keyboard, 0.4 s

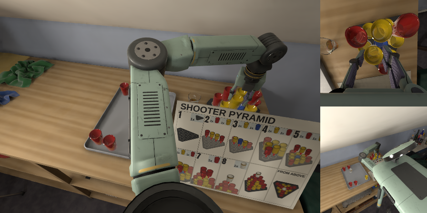R 337 454 460, 8 98 16, 91 0 -41, 46. Base. Head 12 48. Camera 585, 0 74 67, 100 0 0

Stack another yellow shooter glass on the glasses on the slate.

> r1 z11
